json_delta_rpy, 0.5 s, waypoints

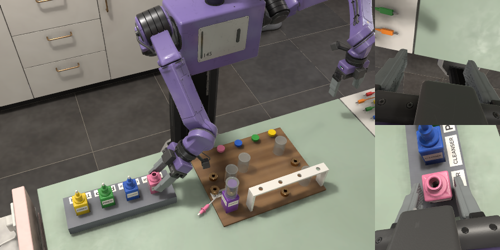R 495 -407 930, -6 -69 -72, -100 9 0, 52. L 432 339 981, 0 0 -100, 0 -100 0, 94. Base. Camera 1214 -629 1971, -62 28 -73, 41 91 0

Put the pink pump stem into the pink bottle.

{"right": {"position": {"x": 8.7, "y": 20.5, "z": 41.5}, "rotation": {"roll": 2.6, "pitch": 6.1, "yaw": 6.8}}, "left": {"position": {"x": 0.1, "y": 0.0, "z": 0.0}}}
